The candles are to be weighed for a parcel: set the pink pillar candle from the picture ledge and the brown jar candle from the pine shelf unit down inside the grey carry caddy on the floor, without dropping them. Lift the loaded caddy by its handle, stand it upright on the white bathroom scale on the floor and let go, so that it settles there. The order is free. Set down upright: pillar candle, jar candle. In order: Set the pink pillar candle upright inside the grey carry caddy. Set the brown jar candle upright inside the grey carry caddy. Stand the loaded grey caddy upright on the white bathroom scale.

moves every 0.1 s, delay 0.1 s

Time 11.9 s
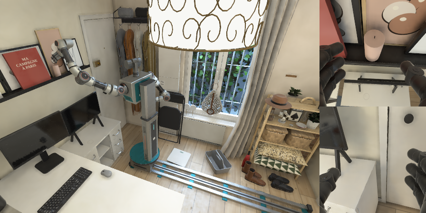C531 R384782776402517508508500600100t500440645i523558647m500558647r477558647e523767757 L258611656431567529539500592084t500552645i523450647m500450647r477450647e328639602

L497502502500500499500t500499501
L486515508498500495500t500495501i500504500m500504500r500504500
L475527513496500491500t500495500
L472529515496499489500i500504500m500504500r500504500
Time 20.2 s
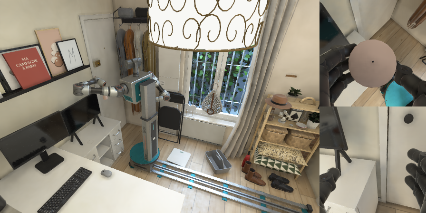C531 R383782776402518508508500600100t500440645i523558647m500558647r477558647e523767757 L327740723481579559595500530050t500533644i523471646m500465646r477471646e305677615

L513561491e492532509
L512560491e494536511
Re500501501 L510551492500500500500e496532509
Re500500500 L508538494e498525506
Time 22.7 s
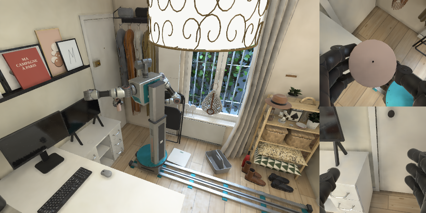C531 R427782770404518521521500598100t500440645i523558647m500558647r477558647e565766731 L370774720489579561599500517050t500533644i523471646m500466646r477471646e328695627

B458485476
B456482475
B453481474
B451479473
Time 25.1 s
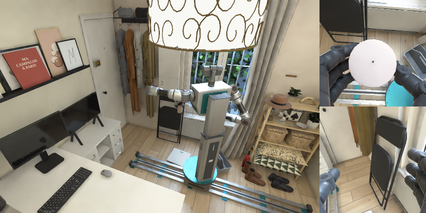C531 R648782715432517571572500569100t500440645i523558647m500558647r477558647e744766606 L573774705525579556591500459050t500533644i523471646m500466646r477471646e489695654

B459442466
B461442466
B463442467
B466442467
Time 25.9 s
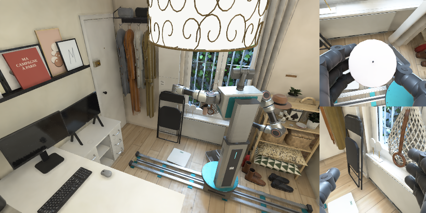C531 R726782687448518584585500553100t500440645i523558647m500558647r477558647e797766562 L650774693536579550581500441050t500533644i523471646m500466646r477471646e557695661

B477448471
B479449472
B481451473
B484453474
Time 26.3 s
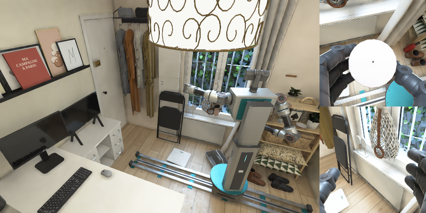C531 R759782674456518588589500545100t500440645i523558647m500558647r477558647e817766543 L684774686540579546575500434050t500533644i523471646m500466646r477471646e587695663

B485455475
B486457476
B489460477
B490462479
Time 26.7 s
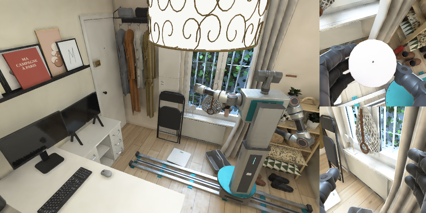C531 R785782663462517591592500538100t500440645i523558647m500558647r477558647e833766528 L712774681544579543570500429050t500533644i523471646m500466646r477471646e613695665

B491465480
B492467481
B493469483
B494472484
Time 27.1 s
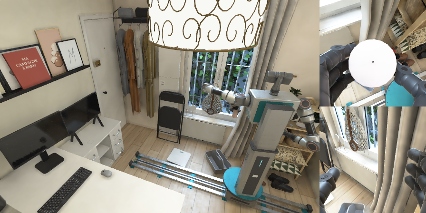C531 R806782653468517593595500532100t500440645i523558647m500558647r477558647e845766517 L733774676546579540565500424050t500533644i523471646m500466646r477471646e633695667

B495475485
B496478487
B497480489
B498483490
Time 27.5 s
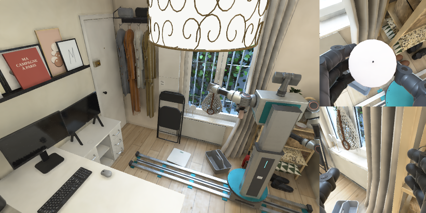C531 R820782647472517594596500528100t500440645i523558647m500558647r477558647e852766509 L748774672548579538562500422050t500533644i523471646m500466646r477471646e647695667

B498486492
B498488493
B499490494
B499493496
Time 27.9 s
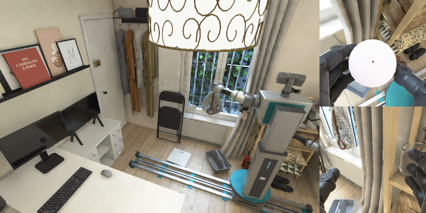C531 R828782643475517595597500526100t500440645i523558647m500558647r477558647e856766505 L757774670549579537560500420050t500533644i523471646m500466646r477471646e655695668

hold
hold
hold
hold
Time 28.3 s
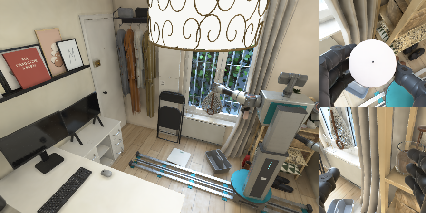C531 R829782642475517595597500525100t500440645i523558647m500558647r477558647e857766504 L758774670549579537560500420050t500533644i523471646m500466646r477471646e656695668

hold
hold
R509505505501498500500t500506500i500496500m500496500r500496500
R518511512502496501500i500498500m500498500r500498500
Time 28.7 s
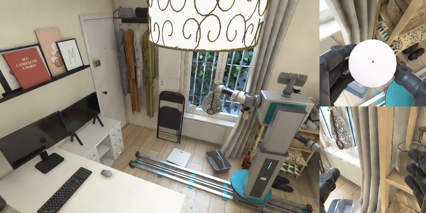C531 R830782642475517595597500526100t500440645i523558647m500558647r477558647e859766505 L759774670549579537560500420050t500533644i523471646m500466646r477471646e656695668

R526517517502495501500t500515501i500493501m500493501r500493501
R532520520503494501500t500502500i500497500m500497500r500497500
R535520521503494501500t500507501i500494501m500494501r500494501
R533520521503494501500t500495500i500499500m500499500r500499500
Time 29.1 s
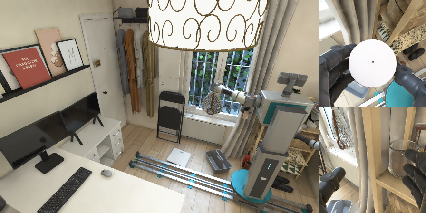C531 R842790650466512593594500534086t500449645i523553647m500553647r477553647e871767515 L758774670549579537560500420050t500533644i523471646m500466646r477471646e656695668

R528519522503495501500t500501500i500498500m500498500r500498500
R523517523502496500500t500497499i500501499m500501499r500502499
R514514521
R506509517i500502500m500502500
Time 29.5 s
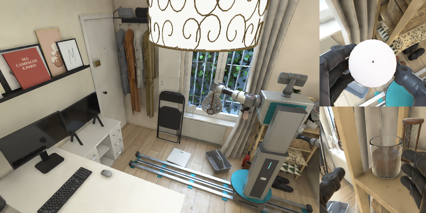C531 R853798660459508591591500541086t500448645i523551647m500551647r477551647e878769528 L758774670549579537560500420050t500533644i523471646m500466646r477471646e656695668

R501504509
Rt500499500
hold
hold
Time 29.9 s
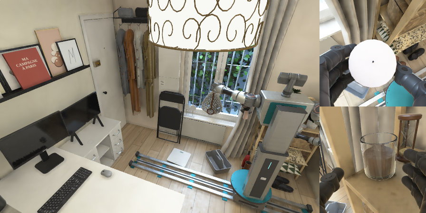C531 R854800664460509591591500541089t500446645i523553647m500553647r477553646e878770530 L758774670549579537560500420050t500533644i523471646m500466646r477471646e656695668

hold
hold
R496504516
R492507532500500501500e492513531
R493507534
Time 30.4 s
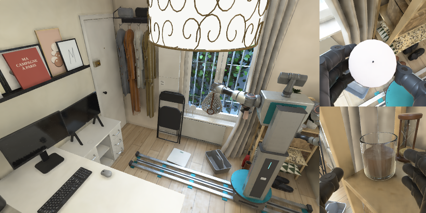C531 R852801669460508591591500541089t500446645i523553647m500553647r477553646e876773537 L758774669549579537560500420050t500533644i523471646m500466646r477471646e656695668

R494506528
R495504521
R497503516
R498502509
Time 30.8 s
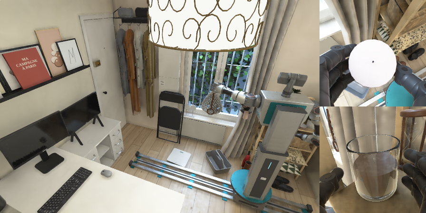C531 R850803680459508591591501541089t500446645i523553647m500553647r477553646e874776547 L758774670549579537560500420050t500533644i523471646m500466646r477471646e656695668

hold
hold
hold
hold
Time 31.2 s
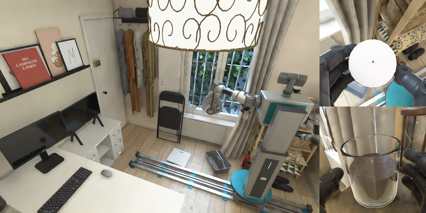C531 R850804682459508591591501541089t500446645i523553647m500553647r477553646e874776548 L758774670549579537560500420050t500533644i523471646m500466646r477471646e656695668

hold
hold
R501500500
Lt500471492m500518495
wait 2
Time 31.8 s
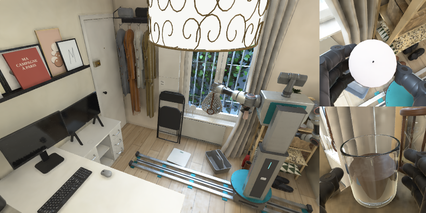C531 R850804682460508591591501541089t500446645i523553647m500553647r477553646e874776548 L758774670549579537560500420049t500533645i523471646m500466646r477472646e656695668

Rt500505500i500496500m500496500r500494500
hold
Rt500505500i500496500m500496500r500494501
Ri500495500m500495500r500494500
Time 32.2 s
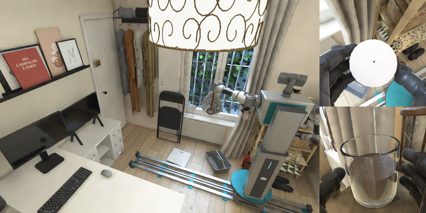C531 R850804682460508591591501541082t500450645i523549647m500549647r477548646e874776548 L758774670549579537560500420049t500533645i523472646m500466645r477472646e656695668

Ri500495500m500495500r500495500
Rt500502500i500495500m500495500r500495500
Rt500503500i500495500m500495500r500499500
Rt500504500i500495500m500495500
Ri500500499m500500499
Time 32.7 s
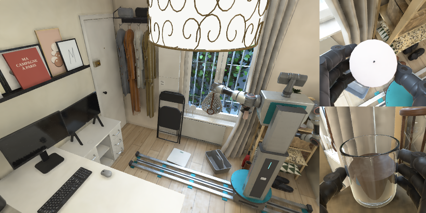C531 R850804682460508591591501541074t500452645i523544646m500544646r477544646e874776548 L758774670549579537560500420049t500533645i523472646m500466645r477472646e656695668

Rt500505500i500497500m500497500r500496500
Rt500518498i500491499m500491499r500490499
Rt500529496i500484499m500484499r500484499
R500498498t500531494i500483498m500483498r500483498
R501494495500500499500t500532493i500481498m500481498r500481498
R504490486t500532493i500481498m500481498r500481498
R507489473
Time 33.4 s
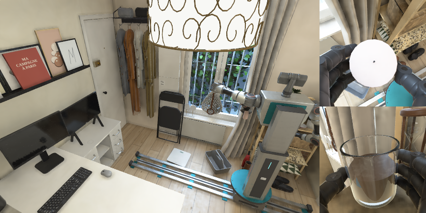C531 R850802680460509591591500541070t500455645i523543646m500543646r477542646e876774545 L758774670549579537560500420049t500533645i523472646m500466645r477472646e656695668

R504490460
R497491452
R492492449
R490493449e484488451
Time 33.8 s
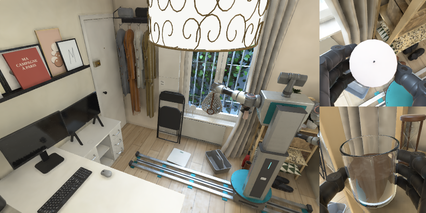C531 R851798662460510591591500540070t500455645i523543647m500542646r477542646e876769525 L759774670549579537560500420049t500533645i523472646m500466645r477472646e656695668

R481493455501502500500e474492456
R467492465501504500500e464497463
R461491477501504501500e459501473
R464492487501504501500
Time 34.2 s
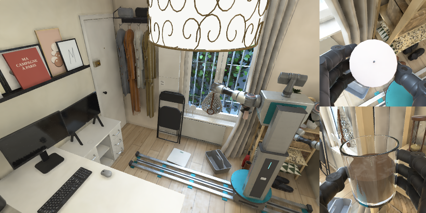C531 R840795644464510593593499537070t500455645i523542647m500542646r477542646e862767508 L759774670549579537560500420049t500533645i523472646m500466645r477472646e656695668

R475495494
R489497498500501500500
hold
hold
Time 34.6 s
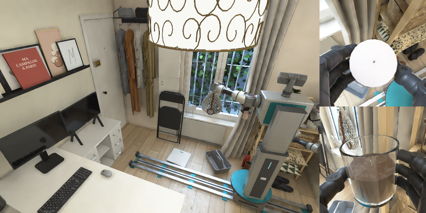C531 R832793641467509594594500533070t500455645i523542647m500542647r477542646e855767505 L758774670549579537560500420049t500533645i523472646m500466645r477472646e656695668

hold
B501503500
B502513501
B503526502
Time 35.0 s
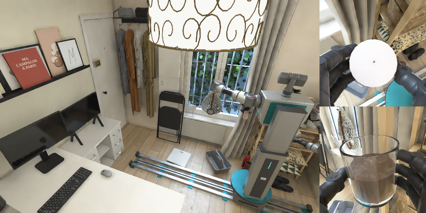C531 R831794642467509594594500533070t500455645i523542647m500542646r477542646e853767507 L758774670549579537560500420049t500533645i523472646m500466645r477472646e654695669

Lt500470490r500514497 B504538503
B506548504
B508555505
B507559505
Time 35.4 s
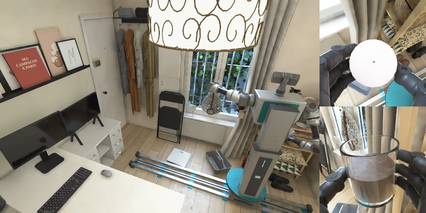C531 R813793649466509593594500534070t500455645i523542647m500542646r477542646e835767516 L739774677549579538561500420049t500533645i523472646m500466645r477472646e633695675

B508560505
B508557505
B507551504
B507543503
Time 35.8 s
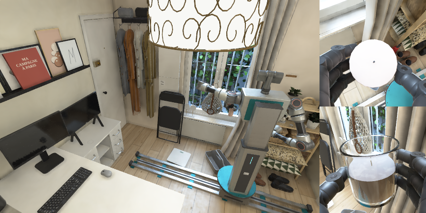C531 R787793661464510593593499536070t500455645i523542647m500542646r477542646e812767527 L713775687548579538562500421049t500533645i523472646m500466645r477472647e608695683

B505533503
B503521502
hold
R502500498501500501500
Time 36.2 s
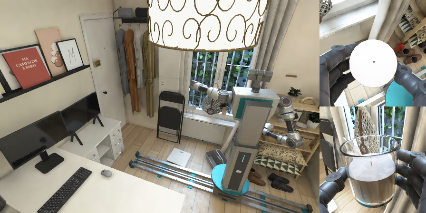C531 R774793666464510593593499536070t500455645i523542647m500542646r477542646e802767531 L699775692548579538562500422049t500533645i523472646m500466645r477472647e598695686

hold
hold
hold
hold
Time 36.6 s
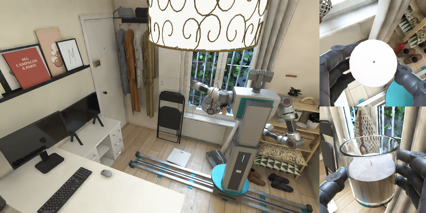C531 R776794666464509593593500536070t500455645i523542647m500542646r477542646e802768531 L701774691548579538562500422049t500533645i523472646m500466645r477472647e598695686

R499500500 L499500500 B500500500
R501504499e500504500 L501503499e500504500
R502509499e501509499 L501508499e500509500
R500513500e501515499 L500513500e500514500
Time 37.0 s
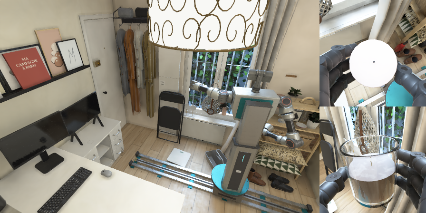C531 R775795666464509593593500536070t500455645i523542647m500542646r477542646e803770531 L701776691548579538562500422049t500533645i523472646m500466645r477472647e598697686

R499516500e500519500 L499518500e500518500
R499521500e499521500 L499522500e500522500
R500525500e498521501 L500524499e500524500
R500523500e498520501 L500523499e500523500
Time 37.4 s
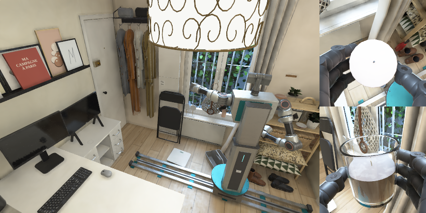C531 R775804666464509593593500536070t500455645i523542647m500542646r477542646e802779531 L701785692548579538562500422049t500533645i523472646m500466645r477472647e599706686

R500520499e499519500 L500520500e500520500
R500518499e500519499 L499518500e500518500
R500518500e500520499 L499518499e500518500
R500519500e500520500 L500519499e500520500
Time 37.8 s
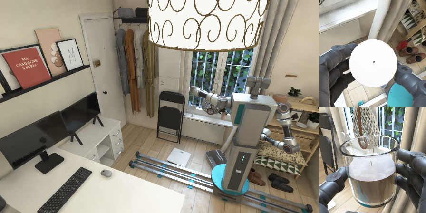C531 R775814666464509593593500536070t500455645i523542647m500542646r477542646e802788531 L701795692548579538562500422049t500533645i523472646m500466645r477472647e599715686

R500519500e500519500 L500518500e500520500
R500517499e500519499 L500517500e500518500
R500518499e500520499 L500519499e500520500
R500520500e500521500 L500521499e500521500
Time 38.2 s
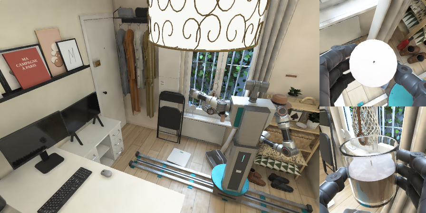C531 R775822666464509593593500536070t500455645i523542647m500542646r477542646e802796531 L701803692548579538562500422049t500533645i523472646m500466645r477472647e599724686

R500521500e500521501 L500521500e500521500
R500519500e500520500 L500519500e499520499
R500519500e500520500 L499518499e499519499
R500519499e500520500 L499519499e499519500
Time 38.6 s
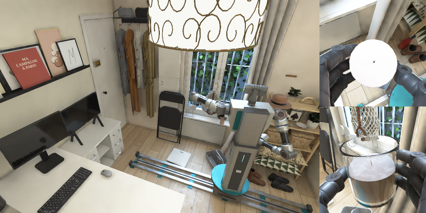C531 R775832666464509593593500536070t500455645i523542647m500542646r477542646e802806531 L701813692548579538562500422049t500533645i523472646m500466645r477472647e599733686

R499519499e500520499 L500519500e500520500
R500520500e500520500 L500520500e500520500
R500519500e500520500 L500519499e500519500
R500519500e500520500 L500519499e500520500
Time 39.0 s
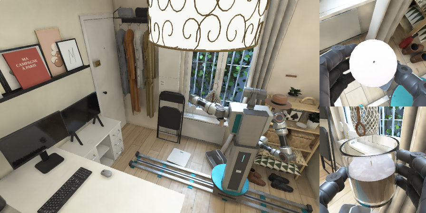C531 R775841666464509593593500536070t500455645i523542647m500542646r477542646e802815531 L701822692548579538562500422049t500533645i523472646m500466645r477472647e599742686

R500519500e500520500 L500519500e499520500
R500518500e500520500 L499519500e499519500
R500517500e501519499 L499517500e499518500
R500514499e502518499 L500514499e499516499
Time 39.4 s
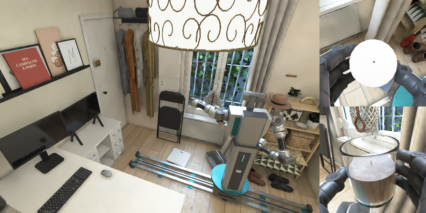C531 R775850666464509593593500536070t500455645i523542647m500542646r477542646e802824531 L701831692548579538562500422049t500533645i523472646m500466645r477472647e598751686

R500509499e502514498 L500509499e499512500
R500504500e501508499 L500504500
R500501500
hold
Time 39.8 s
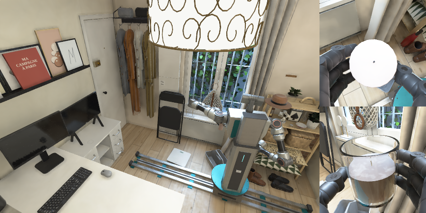C531 R775853666464509593593500536070t500455645i523542647m500542646r477542646e803828531 L701834692548579539562500422049t500533645i523472646m500466645r477472647e598754686

hold
hold
R500501500 L500501500
R500504500e500504500 L500504500e500504500
R500508500e500509500 L500509499e500509500
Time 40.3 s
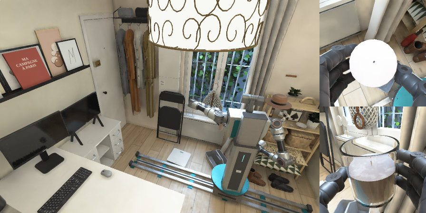C531 R775854666464509593593500536070t500455645i523542647m500542646r477542646e802828531 L701835692548579538562500422049t500533645i523472646m500466645r477472647e598755686

R499513500e500514499 L500514499e499514500
R500517499e500518500 L499517500e499518500
R500521499e499520500 L499521500e499521500
R500525500e498521501 L500525500e501523500
